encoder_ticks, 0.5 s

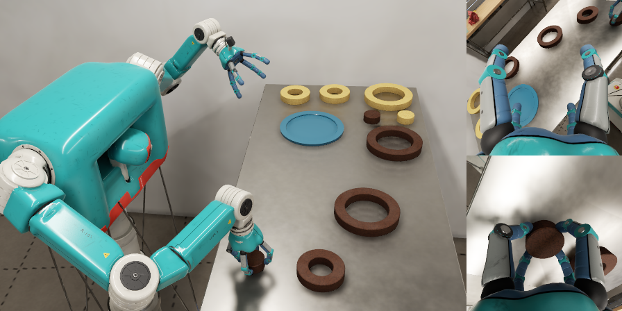R joints 60 23 -61 91 59 -86 67, 450 -31 27, 11 14 -98, 99 8 12, 52, tips 0 -32 123, 32 0 123, 0 33 123, -33 0 123. L joints -25 52 63 141 -86 79 -72, 293 447 289, 79 -29 -55, -14 -95 29, 126, tips 0 73 123, 73 0 123, 0 -73 123, -73 0 123. Torso joints 496. Base. Camera 781 -840 962, -33 75 -57, 93 36 -7
2725,2308,1351,3089,2715,1066,2815,52,0,-32,123,32,0,123,0,33,123,-33,0,123,1766,2640,2761,3652,1073,2943,1228,126,0,73,123,73,0,123,0,-73,123,-73,0,123,496,0,0,2048

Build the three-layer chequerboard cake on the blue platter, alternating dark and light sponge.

2768,2321,1393,3128,2761,1003,2836,37,0,-20,119,17,0,118,0,16,118,-16,0,118,1766,2640,2760,3652,1072,2943,1228,126,0,73,123,73,0,123,0,-73,123,-73,0,123,496,0,0,2048
